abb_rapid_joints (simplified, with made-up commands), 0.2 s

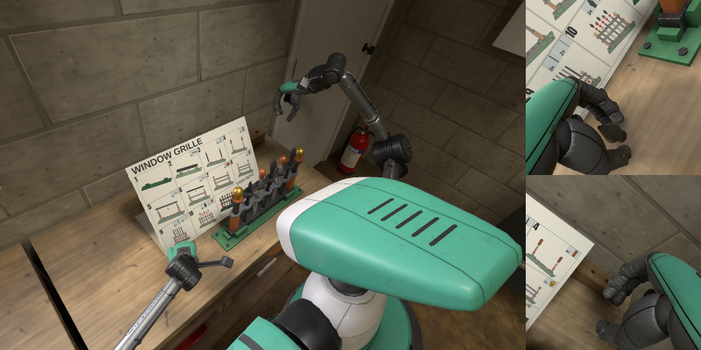R joints 117 67 -61 101 83 -97 31, 523 -319 326, 0 2 -100, 100 1 0, 25, tips 15 27 125, 23 67 125, 6 67 125, -10 40 66, -22 39 60. L joints 105 69 -103 139 53 -54 51, 430 119 15, 1 -2 -100, -86 51 -1, 26, tips 15 -26 124, 24 -67 126, 6 -67 125, -10 -40 66, -22 -39 60. Torso joints 157. Base. Camera 98 321 815, 41 -57 -71, -71 -69 15
T_ROB_R: MoveAbsJ [116.9,67.1,-61.1,100.8,83.3,-97.4,31.0], v10, fine, tool0;
T_ROB_R: g_MoveTo 25.0;
T_ROB_R: Set_thumb [14.9,26.6,124.5];
T_ROB_R: Set_index [23.4,66.8,125.3];
T_ROB_R: Set_middle [6.2,66.6,125.3];
T_ROB_R: Set_ring [-9.6,40.5,65.9];
T_ROB_R: Set_little [-21.6,39.1,59.6];
T_ROB_L: MoveAbsJ [105.1,69.1,-103.3,138.8,52.8,-54.0,50.8], v10, fine, tool0;
T_ROB_L: g_MoveTo 25.9;
T_ROB_L: Set_thumb [15.4,-26.0,124.3];
T_ROB_L: Set_index [23.7,-67.0,125.5];
T_ROB_L: Set_middle [5.9,-66.7,125.2];
T_ROB_L: Set_ring [-9.5,-39.8,65.7];
T_ROB_L: Set_little [-21.5,-38.8,59.9];
Set_torso [157.3];
Set_base [0.0,0.0,0.0];

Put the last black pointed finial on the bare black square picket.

T_ROB_R: g_MoveTo 24.9;
T_ROB_R: Set_thumb [14.9,26.1,124.4];
T_ROB_R: Set_index [23.4,66.8,125.2];
T_ROB_R: Set_middle [6.2,66.5,125.4];
T_ROB_R: Set_ring [-9.5,40.0,65.3];
T_ROB_R: Set_little [-21.4,39.1,58.9];
T_ROB_L: g_MoveTo 18.0;
T_ROB_L: Set_thumb [15.4,-30.0,124.3];
T_ROB_L: Set_index [23.7,-61.0,125.6];
T_ROB_L: Set_middle [5.9,-61.7,125.2];
T_ROB_L: Set_ring [-9.5,-39.7,65.7];
T_ROB_L: Set_little [-21.3,-38.7,59.9];
Set_base [0.1,0.0,0.0];
